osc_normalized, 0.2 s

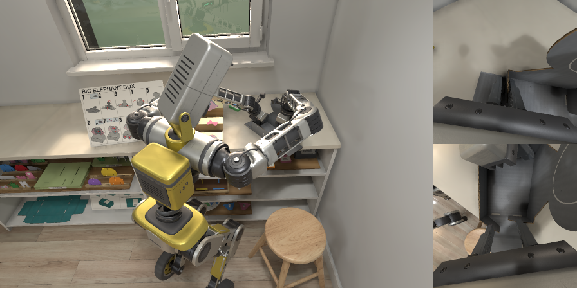R 560 -158 65, 1 14 -99, 100 -7 0, 48. L 649 -21 26, 59 -16 -79, -34 -94 -7, 14. Base. Camera -441 -516 923, 59 45 -67, 57 -82 -5

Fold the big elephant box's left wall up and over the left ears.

[0.000, 0.000, 0.000, 0.000, 0.000, 0.000, 0.13, 0.000, 0.002, -0.065, 0.000, 0.000, 0.000, 0.77, 0.000, 0.000, 0.000]
